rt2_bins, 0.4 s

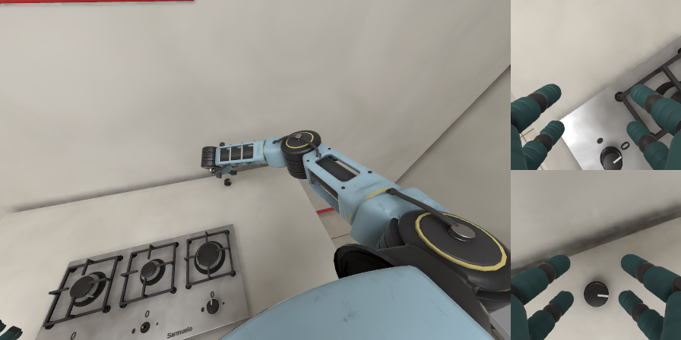R 654 -178 90, 45 -31 -84, -57 -82 0, 42, tips 19 -29 131, 19 29 131, -19 29 131, -19 -29 131. L 360 488 136, 38 32 -86, 64 -77 0, 58, tips 19 37 131, 19 -37 131, -19 -37 131, -19 37 131. Base. Camera 123 -37 669, 59 -33 -74, -48 -87 0

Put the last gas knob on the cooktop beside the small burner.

0 128 127 114 128 128 127 158 128 128 128 128 128 128 128 128 128 128 128 128 128 128 128 128 128 128 123 128 128 128 128 128 128 128 128 128 128 128 128 128 128 128
